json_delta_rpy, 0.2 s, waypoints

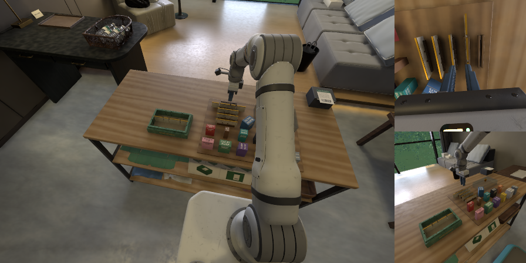R 697 111 124, 0 1 -100, 100 -1 0, 18. Base. Camera -5 163 770, 56 11 -82, 19 -98 0

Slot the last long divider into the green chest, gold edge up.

{"arm": {"position": {"x": 16.0, "y": -29.5, "z": -26.4}, "rotation": {"roll": 0.2, "pitch": -0.1, "yaw": -0.1}}, "base": {"forward": 0.2, "left": 0.0, "turn_left": 0.0}}
